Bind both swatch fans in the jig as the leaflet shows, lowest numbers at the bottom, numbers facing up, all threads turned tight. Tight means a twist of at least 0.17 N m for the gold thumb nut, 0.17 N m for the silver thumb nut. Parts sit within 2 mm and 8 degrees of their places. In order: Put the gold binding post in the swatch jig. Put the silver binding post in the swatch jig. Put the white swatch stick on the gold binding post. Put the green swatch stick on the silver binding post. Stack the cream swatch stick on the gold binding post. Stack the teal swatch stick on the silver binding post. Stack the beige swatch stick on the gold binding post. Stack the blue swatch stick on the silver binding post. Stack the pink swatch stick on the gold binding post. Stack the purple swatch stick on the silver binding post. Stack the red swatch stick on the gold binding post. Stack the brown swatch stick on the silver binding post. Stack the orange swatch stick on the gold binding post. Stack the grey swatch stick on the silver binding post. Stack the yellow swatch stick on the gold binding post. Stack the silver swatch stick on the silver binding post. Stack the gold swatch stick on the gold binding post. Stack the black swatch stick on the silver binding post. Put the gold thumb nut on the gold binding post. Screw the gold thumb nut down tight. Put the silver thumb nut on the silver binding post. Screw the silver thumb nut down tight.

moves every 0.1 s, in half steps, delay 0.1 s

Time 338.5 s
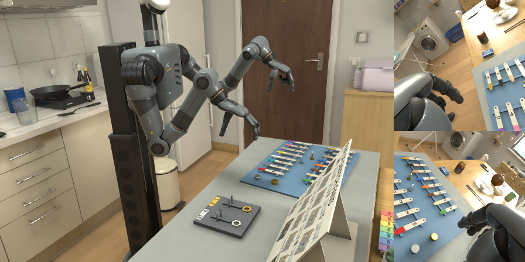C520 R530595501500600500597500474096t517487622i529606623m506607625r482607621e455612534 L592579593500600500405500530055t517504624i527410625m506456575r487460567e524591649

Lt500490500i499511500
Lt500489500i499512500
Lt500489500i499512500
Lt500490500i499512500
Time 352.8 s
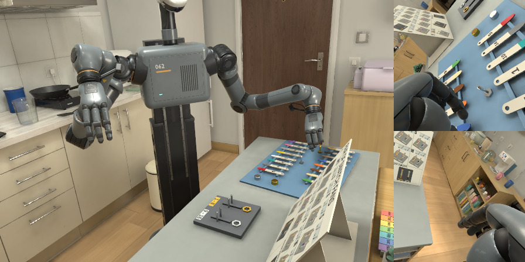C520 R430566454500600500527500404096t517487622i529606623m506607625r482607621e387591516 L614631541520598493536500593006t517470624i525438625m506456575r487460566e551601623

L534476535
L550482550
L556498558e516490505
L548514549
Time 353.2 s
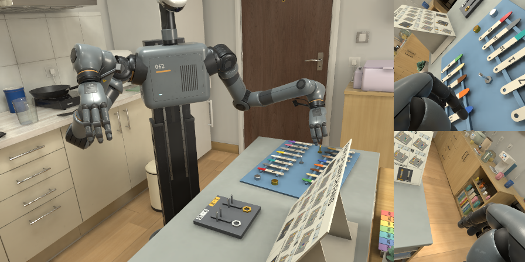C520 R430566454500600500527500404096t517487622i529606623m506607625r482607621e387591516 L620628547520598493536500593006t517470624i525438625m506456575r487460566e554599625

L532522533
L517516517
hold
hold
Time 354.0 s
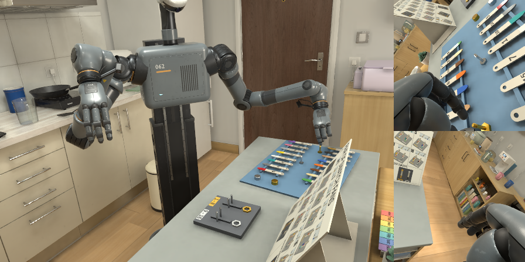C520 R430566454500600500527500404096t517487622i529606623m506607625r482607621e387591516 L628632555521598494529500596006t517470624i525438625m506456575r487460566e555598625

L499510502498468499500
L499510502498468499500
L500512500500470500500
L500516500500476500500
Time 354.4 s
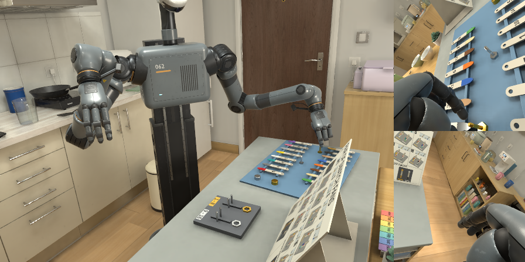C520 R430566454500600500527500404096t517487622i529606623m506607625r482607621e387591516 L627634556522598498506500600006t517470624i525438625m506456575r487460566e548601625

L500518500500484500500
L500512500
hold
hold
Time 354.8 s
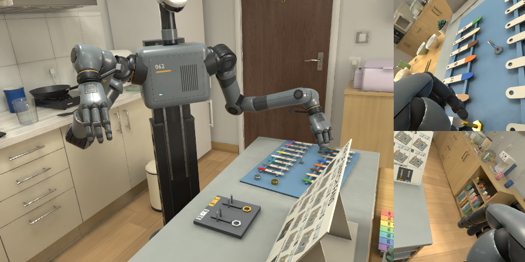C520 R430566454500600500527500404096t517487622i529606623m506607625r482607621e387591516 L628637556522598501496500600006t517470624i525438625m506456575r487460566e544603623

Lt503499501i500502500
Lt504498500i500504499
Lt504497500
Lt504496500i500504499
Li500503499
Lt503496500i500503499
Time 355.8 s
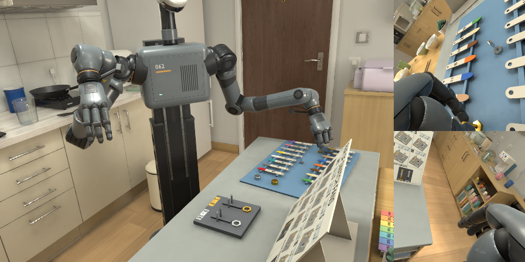C520 R430566454500600500527500404096t517487622i529606623m506607625r482607621e387591516 L627637556522598501496500600000t524463624i524444623m506456575r487460566e544603623

Lt500494498
hold
L500496500
L498480499
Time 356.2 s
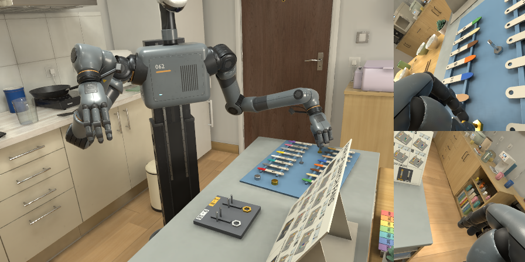C520 R430566454500600500527500404096t517487622i529606623m506607625r482607621e387591516 L627637556522598501496500600000t525462623i524444623m506456575r487460566e544603623

L492460494
L470444476500502500500
L447442455500506500500
L431456439500506500500e488510486
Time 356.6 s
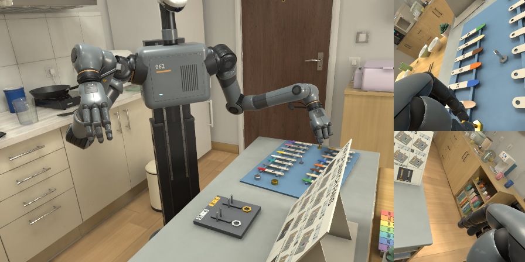C520 R430566454500600500527500404096t517487622i529606623m506607625r482607621e387591516 L626631554522598501496500600000t524462623i524444623m506456575r487460566e545602624

L423474433500506500500e482514481
L418488429500508500500e482514481
L418496429500508500500e482514481
L418500429499508502500e483514476
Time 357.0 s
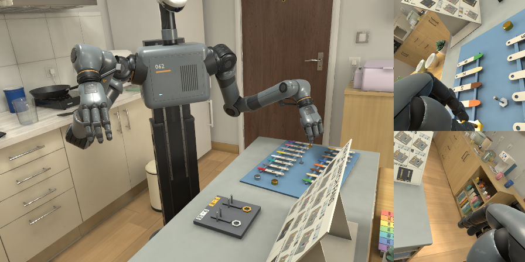C520 R430566454500600500527500404096t517487622i529606623m506607625r482607621e387591516 L609623539522597500502500600000t524462623i524444623m506456575r487460566e542605621

L421500429499506502500
L420500431500506500500
L418500429500508500500
L420500431499508502500
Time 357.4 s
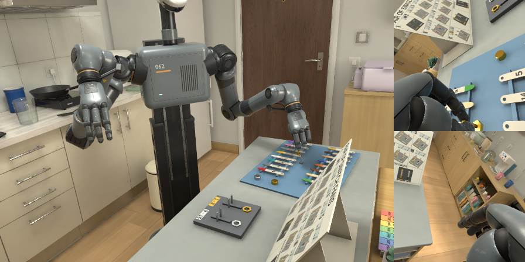C520 R430566454500600500527500404096t517487622i529606623m506607625r482607621e387591516 L593623526522598499506500600000t524462623i524444623m506456575r487460566e538608616

L418500429499508502500
L418500429500508500500e506510464
L418500429500506500500e513508459
L421498429499506502500e516508454
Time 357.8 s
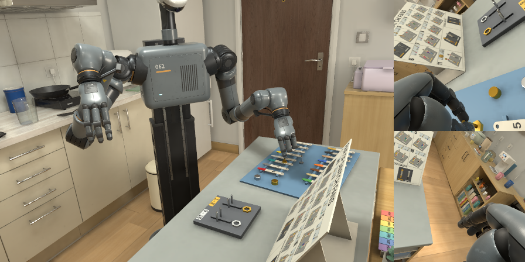C520 R430566454500600500527500404096t517487622i529606623m506607625r482607621e387591516 L573623509522598497512500599000t524462623i524444623m506456575r487460566e538610608

L424498426499508502500e511508445
L430500421500508500500
L432500415500508500500
L438498412499508502500e526498423
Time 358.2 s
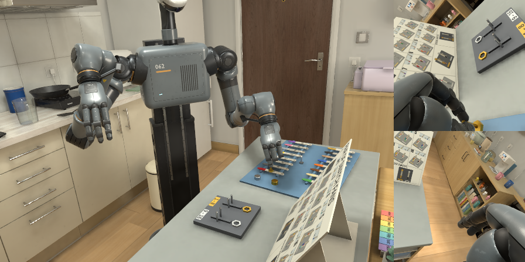C520 R430566454500600500527500404096t517487622i529606623m506607625r482607621e387591516 L557623492522598497517500599000t524462623i524444623m506456575r487460566e541612596

L443496411499506502500e530492421
L447498409497506500500
L448500412497508500500e511488419
L452512426e519484435
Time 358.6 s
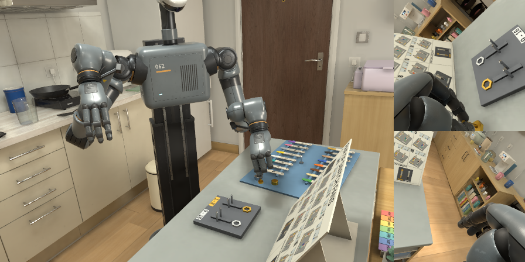C520 R430566454500600500527500404096t517487622i529606623m506607625r482607621e387591516 L545623473521598496522500598000t524462623i524444623m506456575r487460566e544611578

L463526444500504500500e509488456
L477534468
L488534490
L494524501
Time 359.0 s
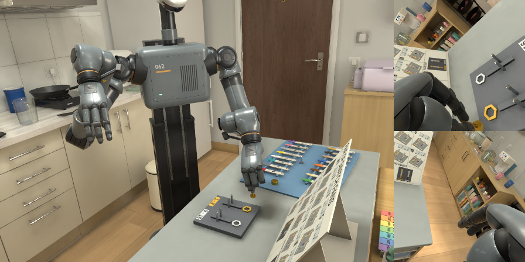C520 R430566454500600500527500404096t517487622i529606623m506607625r482607621e387591516 L536627460522598495525499597000t524462623i524443623m506456575r487460566e546609568

hold
hold
hold
L490504490498504499500
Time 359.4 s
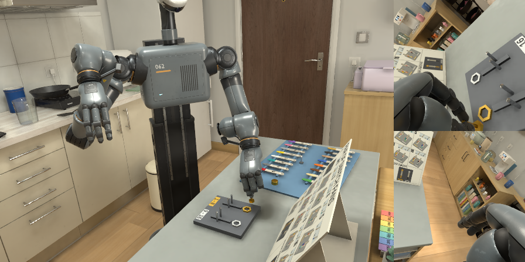C520 R430566454500600500527500404096t517487622i529606623m506607625r482607621e387591516 L535630460521598495525500597000t524462623i524443623m506456575r487460566e546609569

L479508481498506499500
L477512481500506500500
L480514487500506500500
L488510493
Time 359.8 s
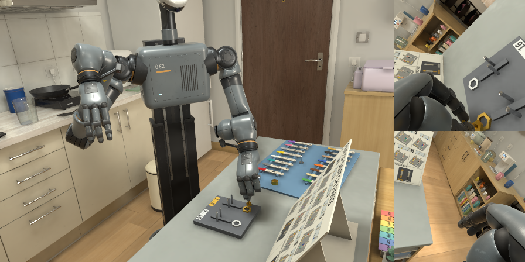C520 R430566454500600500527500404096t517487622i529606623m506607625r482607621e387591516 L532632457521597494528500596000t524462623i524443623m506456575r487460566e545609566

L496504499
L502506501
L502508501
hold
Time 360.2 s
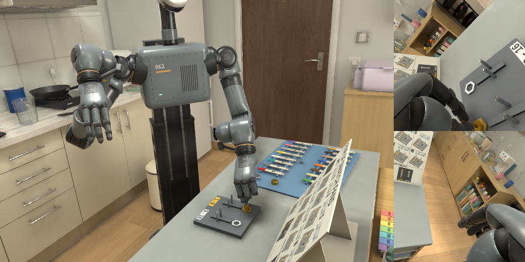C520 R430566454500600500527500404096t517487622i529606623m506607625r482607621e387591516 L530634456521597493530500595000t524462623i524443623m506456575r487460566e544609566

hold
hold
L500502500
hold
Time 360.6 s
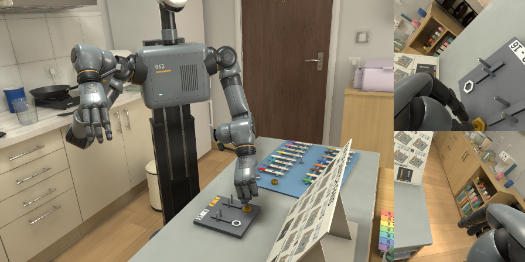C520 R430566454500600500527500404096t517487622i529606623m506607625r482607621e387591516 L530635456521597493530500595000t524462623i524443623m506456575r487460566e544609566

L500502500
hold
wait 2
Lt500498500i500502500
Lt500499500i500501500
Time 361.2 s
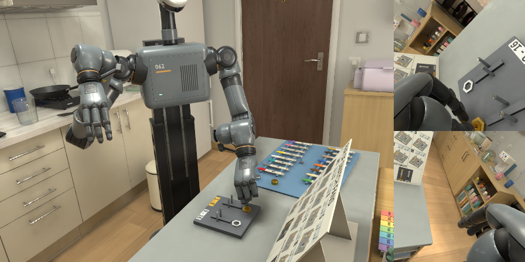C520 R430566454500600500527500404096t517487622i529606623m506607625r482607621e387591516 L530635456521597493530500595000t524462623i524443623m506456575r487460566e544609566

Lt500501500i500499500
Lt500502500i500498500
Lt500502500i500497500
L502494504
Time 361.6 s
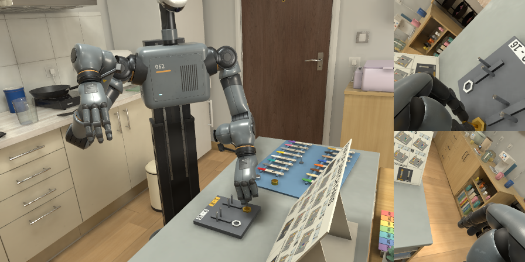C520 R430566454500600500527500404096t517487622i529606623m506607625r482607621e387591516 L530635456521597493530500595000t524464624i525442624m506456575r487460566e544609566

L510474516t497505500
L522456533t495505500i500499501
L541464558t495504500i500498501
L556486581t496502500
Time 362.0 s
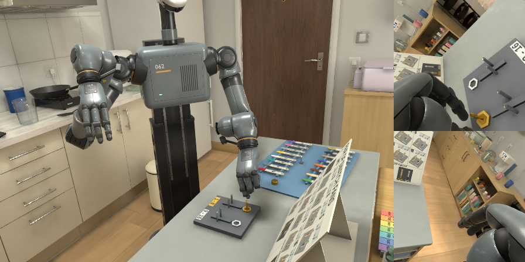C520 R430566454500600500527500404096t517487622i529606623m506607625r482607621e387591516 L533630460521597493530500595003t522468624i525440624m506456575r487460566e546609569

L564498593502502501500
L564500593t498501500i500499500
L565500591501502498500
L564500587501502498500
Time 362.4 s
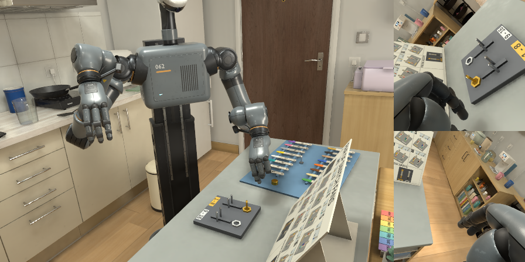C520 R430566454500600500527500404096t517487622i529606623m506607625r482607621e387591516 L547628480521598492531501595006t517469624i525438625m506456575r487460566e551610587

L566500587502502501500
L572500583502502501500
L576502581e507474580
L578502578503502500500e504472575
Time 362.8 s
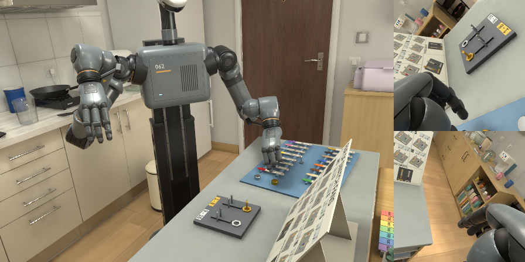C520 R430566454500600500527500404096t517487622i529606623m506607625r482607621e387591516 L562628499521597492533501594006t517470624i525438625m506456575r487460566e555606606

L579500574
L582500574500502500500
L581502575500502500500
L581502575
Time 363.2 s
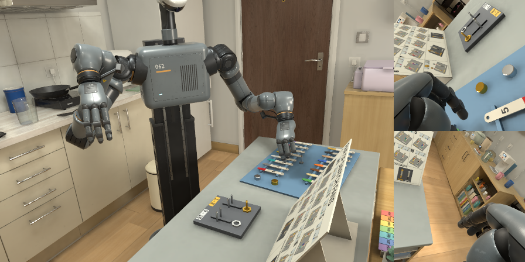C520 R430566454500600500527500404096t517487622i529606623m506607625r482607621e387591516 L579628515521598492534501594006t517470624i525438625m506456575r487460566e556599622

L578502573e497472542
L574504567500502500500e495476535
L557512553e497482523
L540520537e497490513
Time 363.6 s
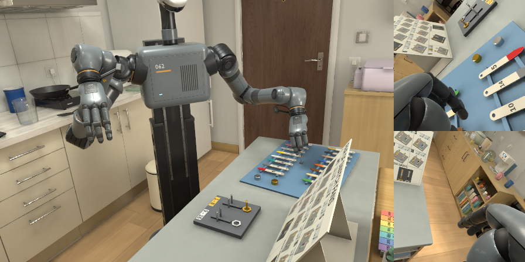C520 R430566454500600500527500404096t517487622i529606623m506607625r482607621e387591516 L595629530520598491536501593006t517470624i525438625m506456575r487460566e556592632

L521516519
L506506505
hold
hold
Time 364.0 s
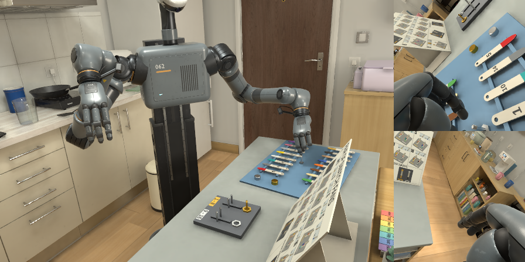C520 R430566454500600500527500404096t517487622i529606623m506607625r482607621e387591516 L599631533520598492536501593006t517470624i525438625m506456575r487460566e555591634

L500502500500514500500
L500506500500528500500
R500500500 L501508498500532500500
L501508498500530500500
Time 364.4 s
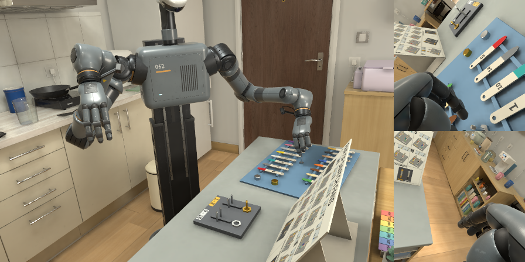C520 R430566454500600500527500404096t517487622i529606623m506607625r482607621e387591516 L599632533519598489547500588006t517470624i525438625m506456575r487460566e558590634

L501508498502530501500
L500508500502532501500
L500508500500532500500
L500510500500530500500
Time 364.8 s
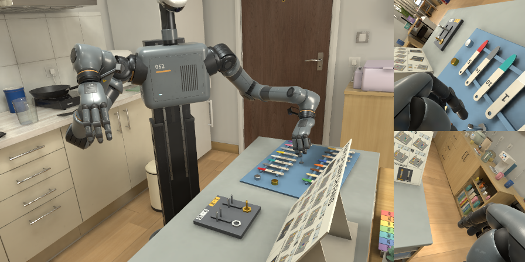C520 R429566454500600500527500404096t517487622i529606623m506607625r482607621e387591516 L599634533516598485567500574006t517470624i525438625m506456575r487460566e564588631

L501514498500522500500
L501516498500514500500
L500512500
hold
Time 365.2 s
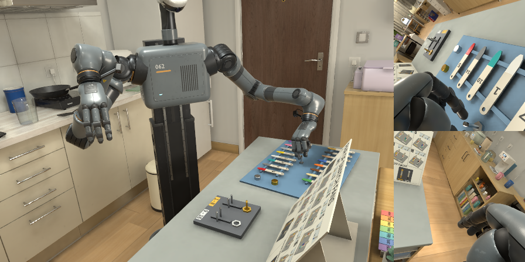C520 R430566454500600500527500404096t517487622i529606623m506607625r482607621e387591516 L599636533514598483577500564006t517470624i525438625m506456575r487460566e568587629

hold
hold
Lt504498500i500504499
hold
Lt504497500
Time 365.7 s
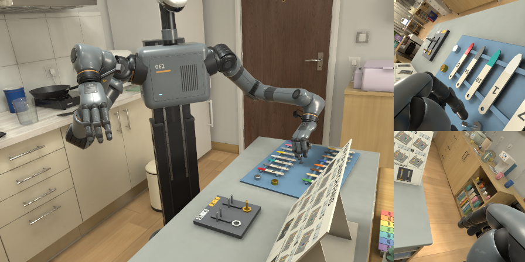C520 R430566454500600500527500404096t517487622i529606623m506607625r482607621e387591516 L599637533514598483577500564005t519469624i525439624m506456575r487460566e568587628

Lt504497500i500503499
Lt503497500i500503499
Lt503497500
Lt501497500i500502500
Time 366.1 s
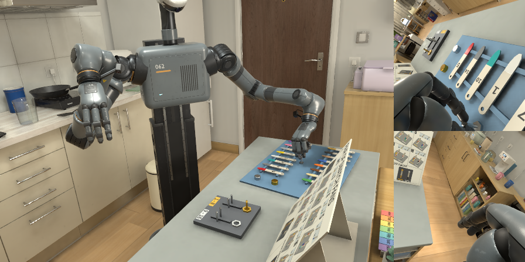C520 R430566454500600500527500404096t517487622i529606623m506607625r482607621e387591516 L599637533514598483577500564000t523466624i524443623m506456575r487460566e568587628

Lt501496500i500502500
Lt501496499i500503499
Lt501495499
Lt501494499i500503499
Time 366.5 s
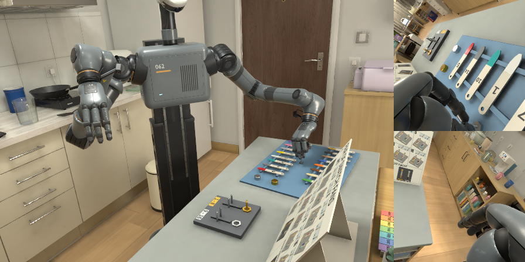C520 R430566454500600500527500404096t517487622i529606623m506607625r482607621e387591516 L599637533514598483577500564000t524463624i524444623m506456575r487460566e568587628

Lt500494498
L500496500t500493498
L497478497t500493498
L491456492500498500500t500493498
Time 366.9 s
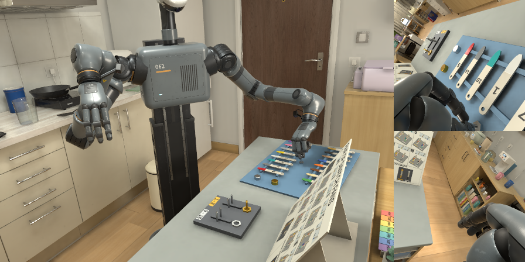C520 R430566454500600500527500404096t517487622i529606623m506607625r482607621e387591516 L599636533514598483577500564000t524461624i524443623m506456575r487460566e568587628

L468442472500492500500
L443442449500488500500
L426458433500484500500
L419478425500482500500
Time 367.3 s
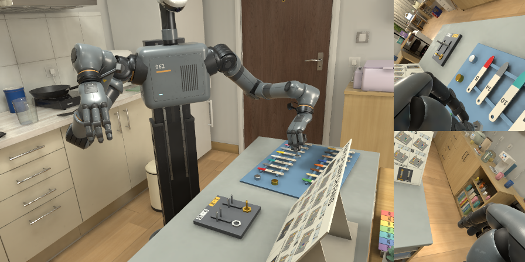C520 R430566454500600500527500404096t517487622i529606623m506607625r482607621e387591516 L591625525515598484573500569000t524461624i524443624m506456575r487460566e569586628

L416492422500482500500e503528458
L415496424500484500500e499534450
L416498425497484500500
L416500422497482500500
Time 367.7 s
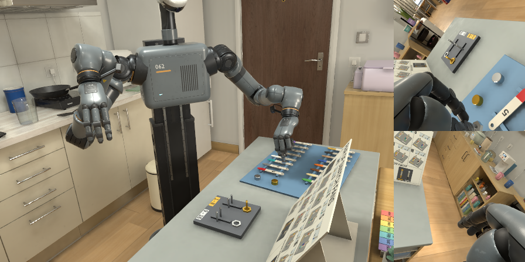C520 R430566454500600500527500404096t517487622i529606623m506607625r482607621e387591516 L573623509517598487563499578000t524461624i524443624m506456575r487460566e570592619

R500500500 L419500419499482502500
R500500500 L424500416500482500500
L429500412498484499500e478538406
L434500406497484500500
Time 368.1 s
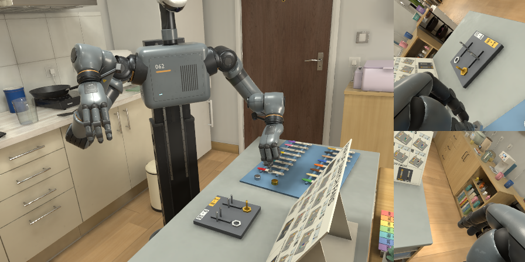C520 R430566454500600500527500404096t517487622i529606623m506607625r482607621e387591516 L556623491519598490552499585000t524461624i524443624m506456575r487460566e569599603

L437500403499482502500
L442502402500482500500
L444502401498484499500
L444502401498484499500
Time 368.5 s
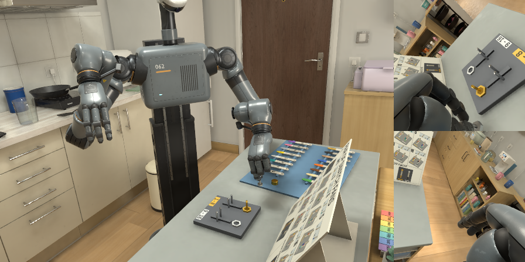C520 R430566454500600500527500404096t517487622i529606623m506607625r482607621e387591516 L543623470520598492540499591000t524461624i524443624m506456575r487460566e563604580

L444502401500482500500
L445504405499484502500
L450514419497486500500
L459528436498490499500
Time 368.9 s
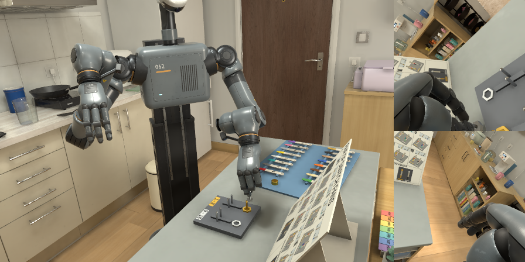C520 R430566454500600500527500404096t517487622i529606623m506607625r482607621e387591516 L531624449521598494529500596000t524461624i524443624m506456575r487460566e554603558

L475538464500494500500
L487540487
L497528500
hold
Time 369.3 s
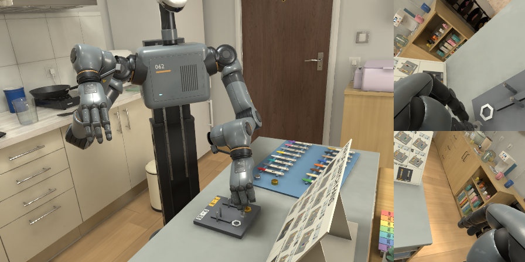C520 R429566454500600500527500404096t517487622i529606623m506607625r482607621e387591516 L526630443521598495525499597000t524461624i524443624m506456575r487460566e548602551

hold
hold
L486502492497500500500
L473504483494498501500e494494488
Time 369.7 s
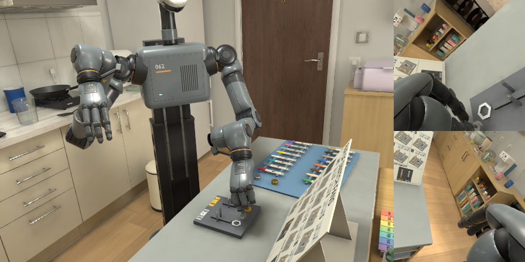C520 R430566454500600500527500404096t517487622i529606623m506607625r482607621e387591516 L525632443521598495525500597000t524461624i524443624m506456575r487460566e548602552

L470506483494498501500e500492487
L479510488e503492490
L488508493
L496506499
